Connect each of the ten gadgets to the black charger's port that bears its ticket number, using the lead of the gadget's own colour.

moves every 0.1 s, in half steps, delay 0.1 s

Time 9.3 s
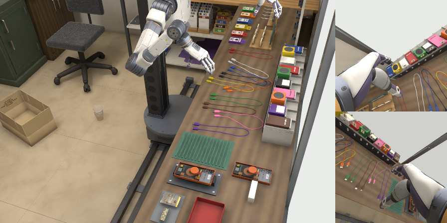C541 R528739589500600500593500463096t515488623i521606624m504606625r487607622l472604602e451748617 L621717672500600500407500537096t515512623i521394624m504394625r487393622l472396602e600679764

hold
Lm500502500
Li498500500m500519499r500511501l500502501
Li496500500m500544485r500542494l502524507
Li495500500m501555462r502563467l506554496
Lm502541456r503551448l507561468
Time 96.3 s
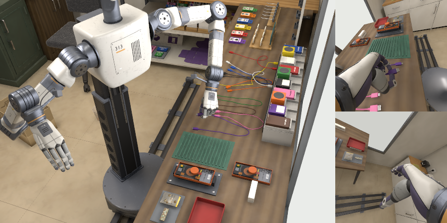C541 R400718444500600500566500425096t515488623i521606624m504606625r487607622l472604602e338729496 L529799572466594496489500599004t518467606i518440608m506456565r490457557l478458552e552705662

L524484502500458500500
L526490504500456500500
L528490501500454500500
L530492499500454500500
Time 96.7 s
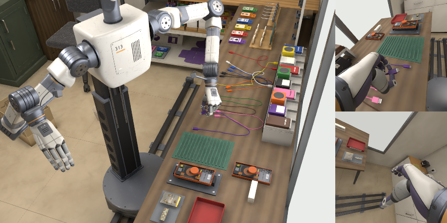C541 R400718444500600500567500425096t515488623i521606624m504606625r487607622l472604602e338729496 L534796572468594487462500592004t518467606i518440608m506456565r490457557l478458552e549703667

L540492498500440498500
L550492497498424498500
L556494497498418498500e477548510
L558498497498416498500t500497498i501505497
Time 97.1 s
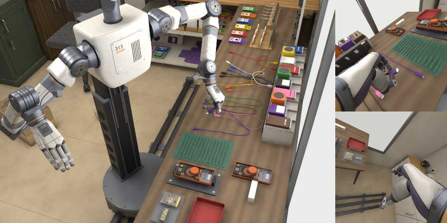C541 R400718444500600500566500425096t515488623i521606624m504606625r487607622l472604602e338729496 L542794571477594475427501569004t518467606i518440608m506456565r490457557l478458552e546706670

L556504499500418500500t500496498i501506497m500500499r499500499l501500499
L558506497500418500500t500495498i501506496
L560508494502416500500i501507496m500499498l500500499
L559510491502418498500t500494497i501508495r500499499e463620447
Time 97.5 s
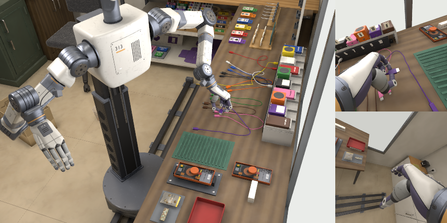C541 R400718444500600500567500425096t515488623i521606624m504606625r487607622l472604602e338729496 L555794570496594465401502517004t518467606i518440608m506456564r490458557l479459552e539722670

L559514489502418498500e465616427
L561516486500420500500e470606412
L563518486500420500500e475594398
L567522484502420500500e481580385
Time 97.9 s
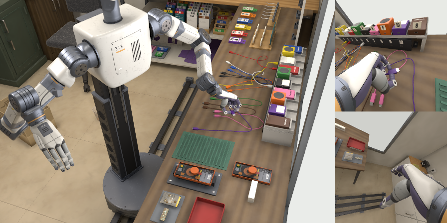C541 R400718444500600500566500425096t515488623i521606624m504606625r487607622l472604602e338729496 L568796569516593468409502460004t518467606i518440608m506455563r490457556l478458551e532744657

L568522480502422500500e489562377
L568524478502428500500e496546374
L560522478502440500500e504528387
L552520481502452500500e507512407
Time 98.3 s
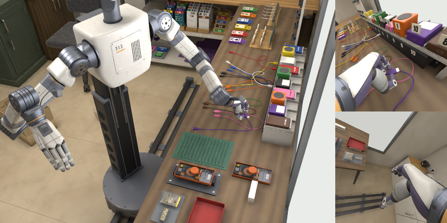C541 R400718444500600500567500425096t515488623i521606624m504606625r487607622l472604602e338729496 L583801567530594482444503418004t518467606i518440608m506455563r490457556l478458551e529758633

L539516484500466500500
L527512489500478498500t500496498i501506497
L514506495t500497498i501505497
L506502497500498500500t500498499i501504498m500500501
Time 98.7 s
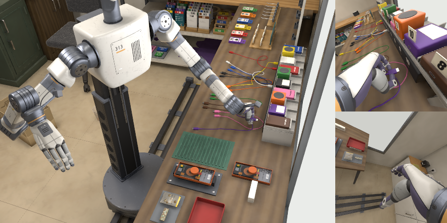C541 R400718444500600500566500425096t515488623i521606624m504606625r487607622l472604602e338729496 L592805564534594491468503405004t518467606i518440608m506455563r490457556l478458551e531759618

L500500498r500501501l501500501
L500500498500500500500m500501502
Lr500501502
L500500500
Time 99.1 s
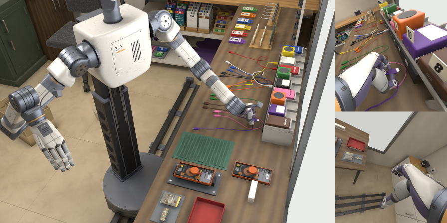C541 R400718444500600500567500425096t515488623i521606624m504606625r487607622l472604602e338729496 L593805564534594492469503405004t518467606i518440608m506455564r490458557l478459552e531759617

hold
L504500500i501505497
L514500497t500497499m500500499r500499499
L521498492500498500500r500499498l500500499
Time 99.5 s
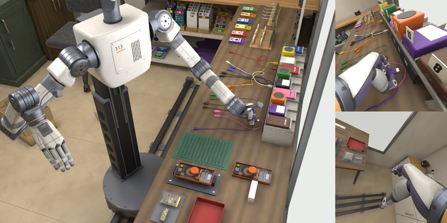C541 R400718444500600500566500425096t515488623i521606624m504606625r487607622l472604602e338729496 L593805564535594492469503405004t518467606i518440608m506456565r490458558l478459552e531759617

L523498492m500499498
L519498492500498500500
L516500495
L512500497
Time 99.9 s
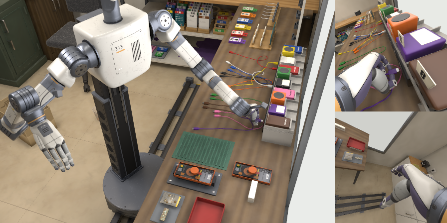C541 R400718444500600500566500425096t515488623i521606624m504606625r487607622l472604602e338729496 L597805562534594492470503405005t518467606i519440608m506455563r490457556l478459551e533758613

L508500497
L506500499
L506500497
L506500497
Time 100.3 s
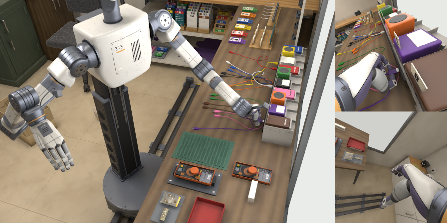C541 R400718444500600500567500425096t515488623i521606624m504606625r487607622l472604602e338729496 L599805562534594492470503405005t518467606i519440608m506455563r490457556l478459551e533757612

hold
Lt500496498i501506497
Lt500494497i501507496
Lt500493497i501508496
Lt501490495i502511494
L502500500t502484491i504517489m500500501
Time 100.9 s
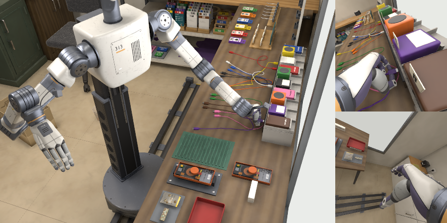C541 R400718444500600500567500425096t515488623i521606624m504606625r487607622l472604602e338729496 L599805561535594492470503405004t518467606i518440608m506455563r490457556l478459551e533757612

Lt502480489i504519487
L504500500t503479488i505521486
L504500500502500502500
L504500498m500500499
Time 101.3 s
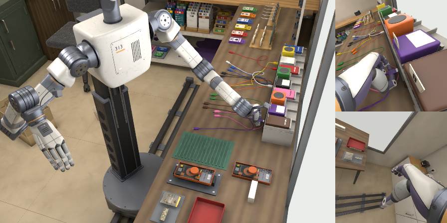C541 R400718444500600500566500425096t515488623i521606624m504606625r487607622l472604602e338729496 L600804561535594492470503405004t518467606i518440608m506455563r490457556l478459551e533757612

L506500497
L508500497
L510500495498498500500
L510500495
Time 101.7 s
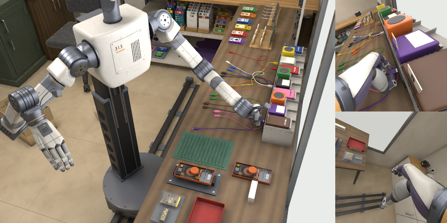C541 R400718444500600500567500425096t515488623i521606624m504606625r487607622l472604602e338729496 L600804561534594493470504405004t518467606i518441608m506455563r490457556l478459551e534757611

L512500495500498500500
L513500493500498500500
L515498493
L513500493500498500500
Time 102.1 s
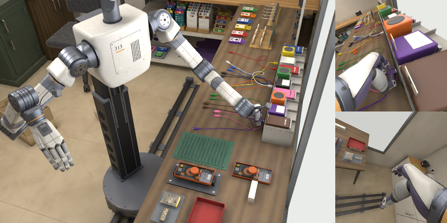C541 R400718444500600500566500425096t515488623i521606624m504606625r487607622l472604602e338729496 L601804561534594493471504404004t516467606i518440608m506455563r490457556l478459551e534757609

L514498495
L514498495500498498500
L514498495
L513498493498498500500
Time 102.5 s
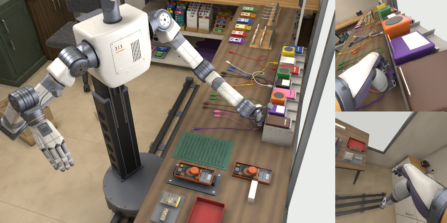C541 R400718444500600500567500425096t515488623i521606624m504606625r487607622l472604602e338729496 L602804560534594494473504404004t516467606i518441608m506455563r490457556l478459551e535756608

hold
hold
hold
hold
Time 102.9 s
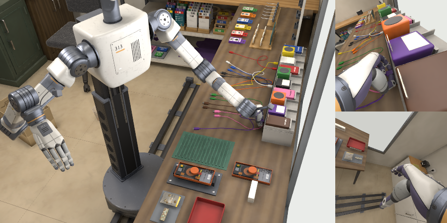C541 R400718444500600500567500425096t515488623i521606624m504606625r487607622l472604602e338729496 L602805560534594494473504404004t515467606i518441608m506455563r490457556l478459551e535756607

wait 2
L509496493
L513494493
L515494493
hold
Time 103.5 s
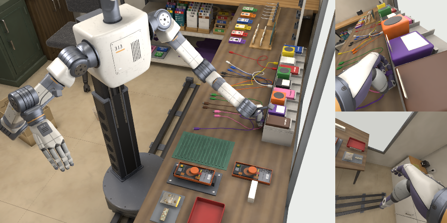C541 R400718444500600500567500425096t515488623i521606624m504606625r487607622l472604602e338729496 L603805560534594494473504404004t514467607i518441608m506455563r490457556l478459551e535756607

Lt508479488
L509496493
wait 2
L504496496t504489495i502512494
L498496498t499500500i500501500
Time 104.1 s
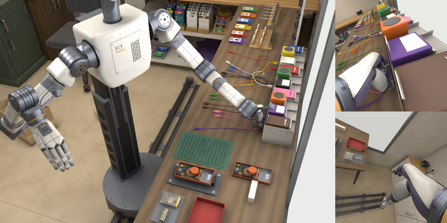C541 R400718444500600500567500425096t515488623i521606624m504606625r487607622l472604602e338729496 L603804560534594494473503404004t515467607i518440609m506455563r490457556l478459551e535756607

L496498498t500502500i500498500
Lt500505500i500496499
L498498498t501507500i499493499m500501503r500501502l500501501
L498496500t501504500i499494499m500501506r500502504l500501504
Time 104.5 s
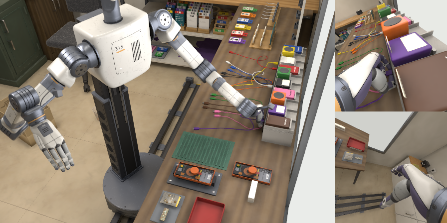C541 R400718444500600500566500425096t515488623i521606624m504606625r487607622l472604602e338729496 L603804560534594494473503404009t515470607i518437609m506455563r490457556l478459551e535756607

L496488502t502501500i500497499r500501503l500501503
L492480505m500500506r500501506l501501506
L485476507502508500500i500501500m500500505r500501505l501501504
L477476514500518500500t501500500m500501505l501501504e502500548
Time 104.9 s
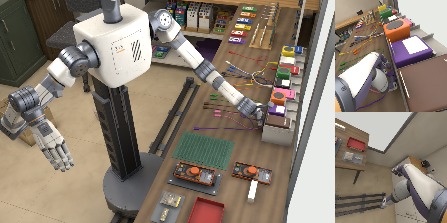C541 R400718444500600500566500425096t515488623i521606624m504606625r487607622l472604602e338729496 L602801560534594494473503404013t516472607i518433607m506456570r490459562l478460556e535756608

L468472525500530500500r500500502
L461468536500544500500r500500502
L454468548500560502500l500500501
L451468559500572502500e499456665
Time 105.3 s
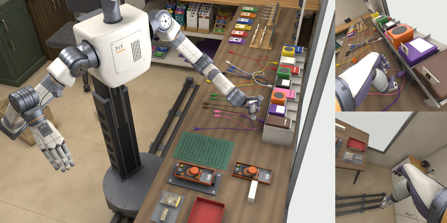C541 R400718444500600500567500425096t515488623i521606624m504606625r487607622l472604602e338729496 L595795565531594485449504414012t517472607i517433608m506457574r490460565l479461559e535756623

L452474565498578500500e504422676
L454478565498580500500e507390668
L459484558500576502500e511366644
L465486551500568502500e521344615
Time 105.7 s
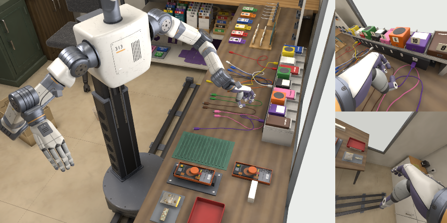C541 R400718444500600500567500425096t515488623i521606624m504606625r487607622l472604602e338729496 L584790578519594471412504453012t517472607i517433608m506457574r490460566l479461560e535742657

L472490543498558502500
L479494534498546502500e536354537
L486496527500538500500e556344497
L486498521500534500500e578332449
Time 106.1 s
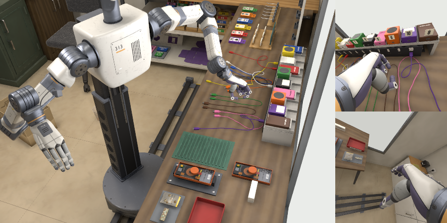C541 R400718444500600500567500425096t515488623i521606624m504606625r487607622l472604602e338729496 L578788586506594466401503490012t517472607i517433608m506457574r490460566l479461560e540711674

L484500520500532502500e573346423
L484500528500536502500
L481498538500550500500
L478498548500560500500e490440499
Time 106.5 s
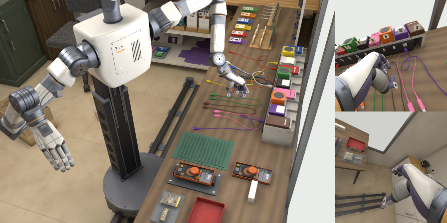C541 R400718443500600500566500425096t515488623i521606624m504606625r487607622l472604602e338729496 L575788591497594466401502517012t517472607i517433608m506457574r490460566l479461560e553681663

L480500540500546502500e482470518
L488502523500526502500e486492517
L495502509500512500500e493496511
L496502504500508500500e496500504
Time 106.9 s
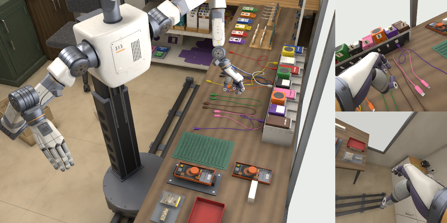C541 R400718444500600500566500425096t515488623i521606624m504606625r487607622l472604602e338729496 L571788598487594468410502544012t517472607i517433608m506457574r490460566l479461560e551673664

L496500504500508500500e495500507
L498500504500508500500e495500509
L496500504500508500500e495500509
L497502506500508500500e495498509
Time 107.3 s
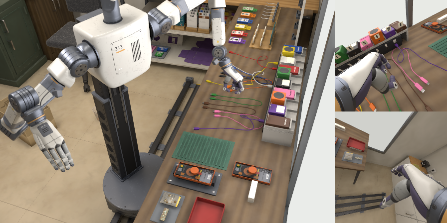C541 R400718444500600500566500425096t515488623i521606624m504606625r487607622l472604602e338729496 L570788599485594469413502549012t517472607i517433608m506457574r490460566l479461560e550673665

L499500506500508500500e493502509
L499500506500508500500e488506517
L497500506500508500500e486508519
L497500506500508500500e486508519
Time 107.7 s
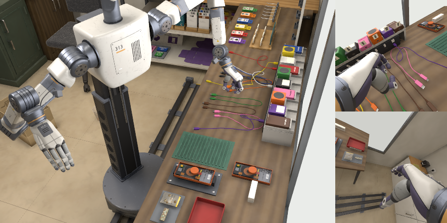C541 R400718444500600500567500425096t515488623i521606624m504606625r487607622l472604602e338729496 L570788600483594470416502554012t517472607i517433608m506457574r490460566l479461560e548673668

L497500506500508500500e484508522
L499500506500508500500e482512524
L499500506500508500500e480512526
L497502506500510500500e478516526
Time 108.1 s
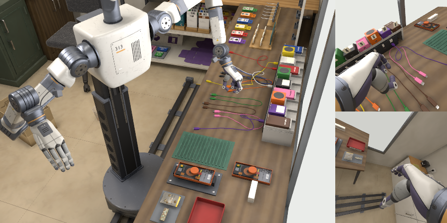C541 R400718444500600500566500425096t515488623i521606624m504606625r487607622l472604602e338729496 L569788602482594471419502558012t517472607i517433608m506457574r490460566l479461560e545675672

L497500506502510500500e476520526
L499498508502508500500
L501496508500508500500e469522531
L496502504500508500500e465532537
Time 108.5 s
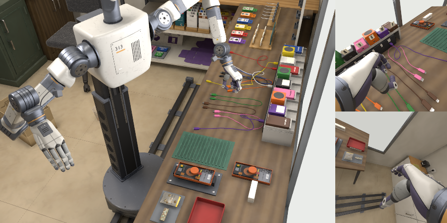C541 R400718444500600500566500425096t515488623i521606624m504606625r487607622l472604602e338729496 L568788604480594473423501564012t517472607i517433608m506457574r490460566l479461560e540678677

Re498500502 L498500504500510500500e459542538
L499498510500510500500e454544540
Re500502500 L499500510500508500500e449550537
L492504501498510500500e454556528
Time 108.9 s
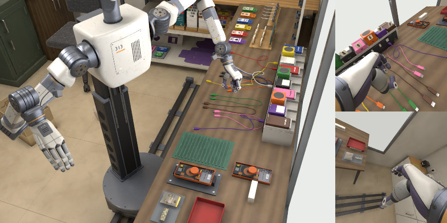C541 R400718444500600500567500425096t515488623i521606624m504606625r487607622l472604602e338729496 L568788606478594475427501568012t517472607i517433608m506457574r490460566l479461560e533686684

L492506497498510500500e469546517
L494504501500510500500
L496500504500510500500
L499500506500510500500
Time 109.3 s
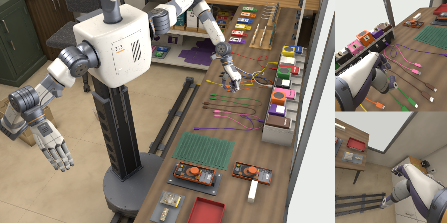C541 R400718444500600500566500425096t515488623i521606624m504606625r487607622l472604602e338729496 L566789606476594476432501573012t517472607i517433608m506457574r490460566l479461560e526694689

L497500506500510502500
L497500506500510500500
L497502506500510500500
L497502506500508500500
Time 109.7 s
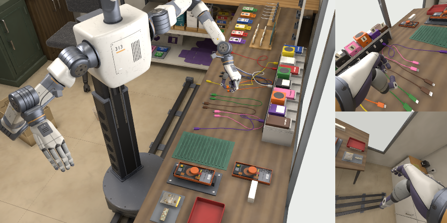C541 R400718444500600500567500425096t515488623i521606624m504606625r487607622l472604602e338729496 L566789607474594478438501578012t517472607i517433608m506457574r490460566l479461560e523697690

L497502506500508500500
L497500506500510500500
L497500506500510500500
L497502506500510500500
